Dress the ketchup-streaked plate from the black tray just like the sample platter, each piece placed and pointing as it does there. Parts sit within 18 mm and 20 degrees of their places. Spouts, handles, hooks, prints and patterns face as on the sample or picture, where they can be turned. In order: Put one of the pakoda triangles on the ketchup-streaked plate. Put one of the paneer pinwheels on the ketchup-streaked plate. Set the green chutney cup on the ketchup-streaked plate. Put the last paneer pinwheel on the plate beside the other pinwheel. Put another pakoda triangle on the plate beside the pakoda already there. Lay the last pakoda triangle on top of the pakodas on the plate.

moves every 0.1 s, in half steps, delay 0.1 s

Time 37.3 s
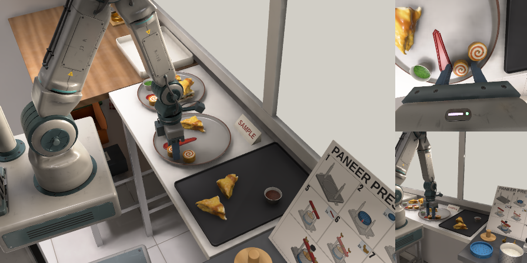C541 R476722487500600500530500404048e450580472

R513452468500504500500
R529456441500508500500
R543472416500516500500
R548488403500524500500
R550498395500530500500
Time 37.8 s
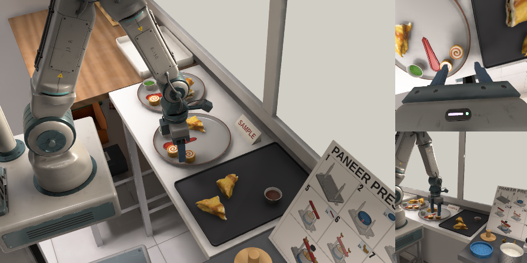C541 R483713471500600500519500402064e445576460

R551500393500530500500
R551500393500530500500
R549500397500528500500
R550500400498526499500
R547500405498524499500
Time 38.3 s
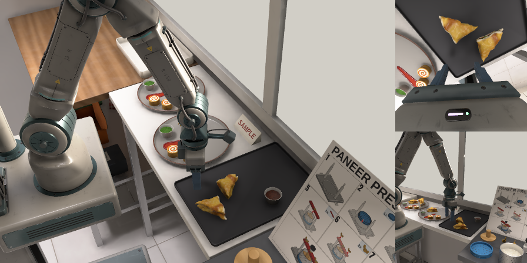C541 R496713444500600500494500400064e452578449

R537502422500516500500
R527500444
R515500469
R506500490498500499500
R500500500
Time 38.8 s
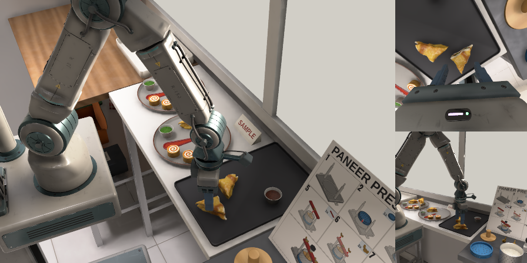C541 R502713432500600501487501401064e455581443

hold
hold
R499514502500500500497
R499528502
R499536502500498500500
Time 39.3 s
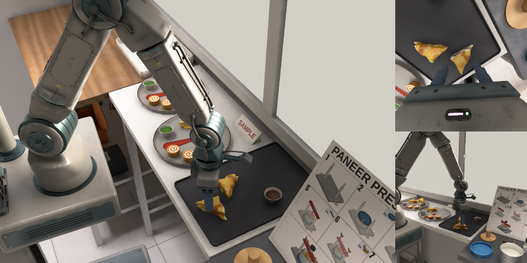C541 R502716432500600500487500401061e457582443

R500536500500498500497
R498528499
R500520500500500500497
R500510500
R500504500500500500497
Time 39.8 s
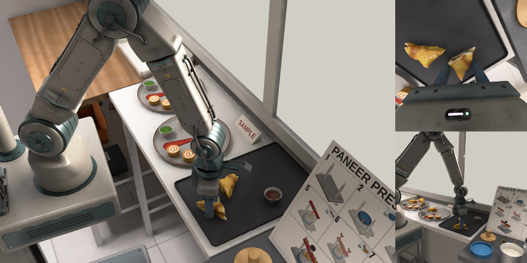C541 R501722432500600500488500401055e462585442

hold
R500500500500500500497
hold
R500500500500500500497
hold
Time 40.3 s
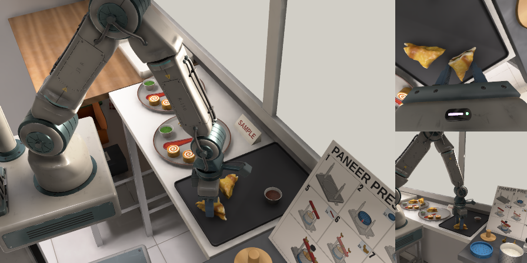C541 R502722432500600500488500401047e463586442

R500498500500500500497
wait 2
R500496500
R500490500
R500468500500500500497
R500450500
R500442500
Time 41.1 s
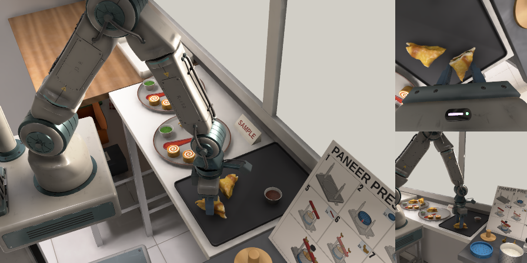C541 R502718432500600500488500401045e458582443

R500450500
R500470500
R500488500500500500497
hold
hold
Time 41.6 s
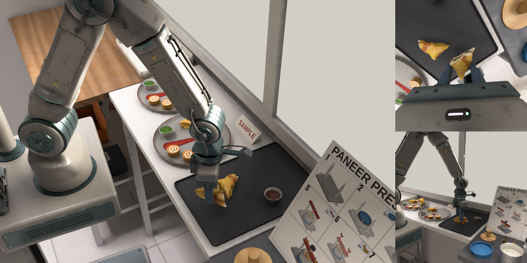C541 R502709432500600500488500401043e452579444

R502500522500504500500
R501500547500510500500
R502500574500528500500
R502500591500548500497
R503500596500562500500
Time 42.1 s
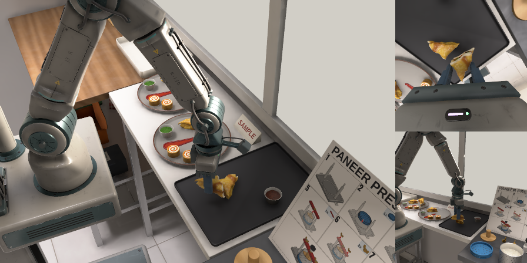C541 R502709445500600500470500405042e452579451

R503502596500568500500
R502500593500570500500
R501500595502572501500
R501500595502572501500
R504502594500572500500
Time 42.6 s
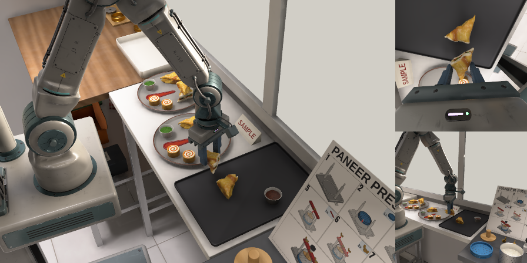C541 R502710467500600500424500435042e451580465

R506502595500572500500
R502504598500568500500
R501516595500552500500
R502530586500536500500
R502544557500518500497
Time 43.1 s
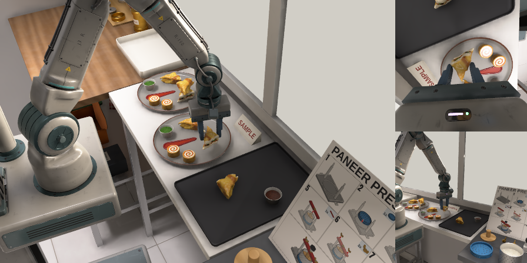C541 R503713493500600500401500485041e450585485

R501550526
R500542504
R500528500
R500514500
hold
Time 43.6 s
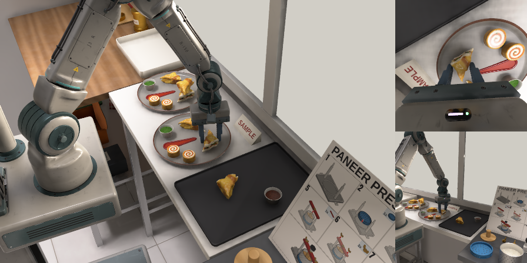C541 R504721497500600500401500488041e454590490

hold
R501502498500502500517
hold
hold
R500498500
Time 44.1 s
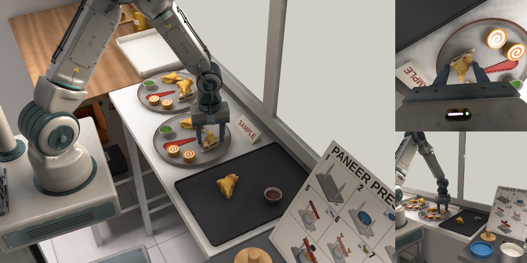C541 R504722497500600500401500489057e455591490

R499488497
R501470494
R506458473500504500510
R510460441500510500500
R515472412500520500500
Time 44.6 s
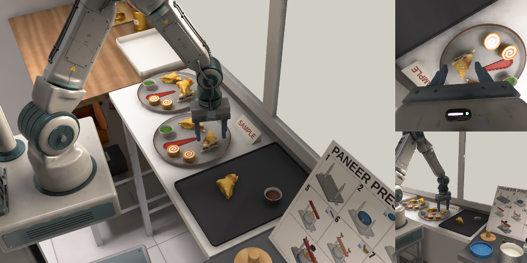C541 R505715492500600500400500492067e452587486

R518486395500528500500
R520496392500534500500
R521500390500536500500e526498450
R520500392500534500500
R519500393500530500500
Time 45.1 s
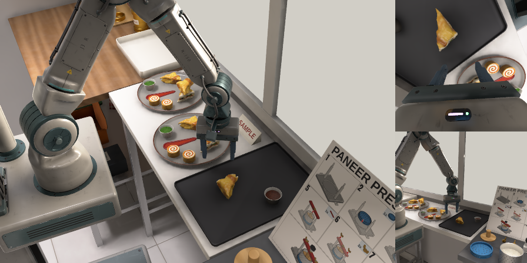C541 R509713467500600500401500517067e455585476

R514500409500522500500
R512500431500514500500
R508500458
R504500481
hold
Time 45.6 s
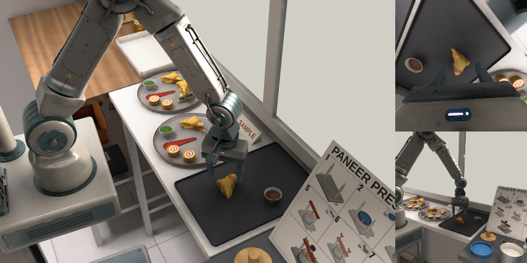C541 R512713449500600501405500531067e460586467

hold
R499512497500502500497
R501526494
R501536494499502502500
R502536497500502500497
R498528499
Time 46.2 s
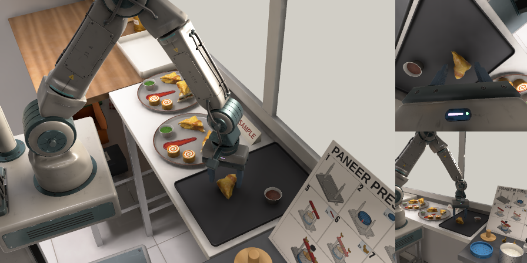C541 R512717448500600500405500532064e464588467

R498520499500500500497
hold
R500504500498500499497
hold
R500498500500500500497
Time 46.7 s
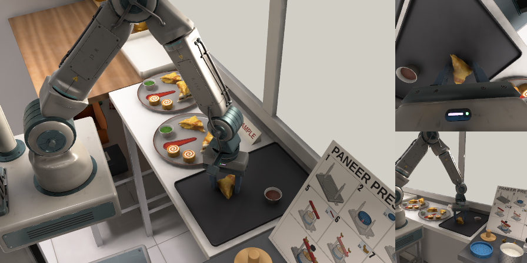C541 R512722448500600500405500532055e467591467

hold
R501500498500500500497
hold
R500500500500500500497
hold
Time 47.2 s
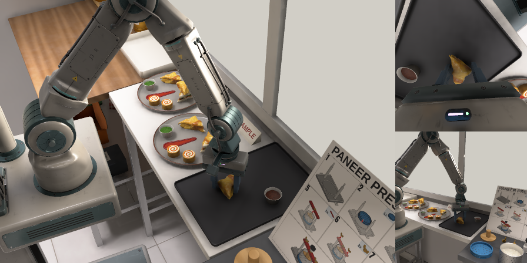C541 R512722448500600500405500532047e467591466

R500500500500500500497
hold
R500498500
R500494500
R500480500500500500497
R500458500
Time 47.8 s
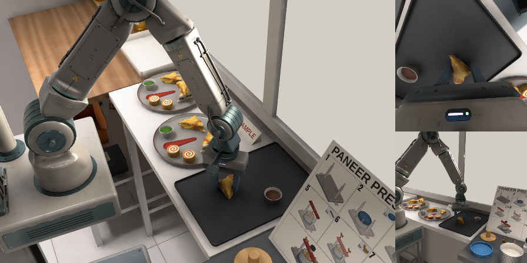C541 R512721448500600500405500532045e466590467

R499444502
R500444500
R500460500500500500497
R500480500
R500494500
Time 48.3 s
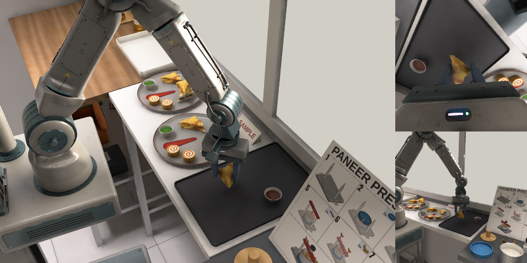C541 R512710448500600500405500532044e459585467

hold
hold
R495500518500500500497
R490498538
R482494564
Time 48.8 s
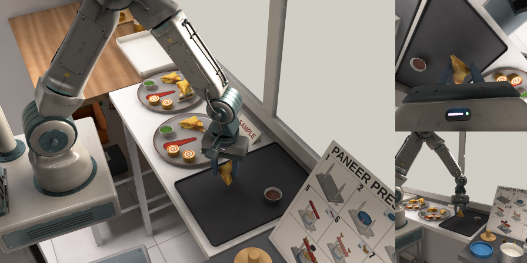C541 R511709451500600500405500532042e457584469

R477492581
R473492593
R473494597
R473494600502500501497
R473494600
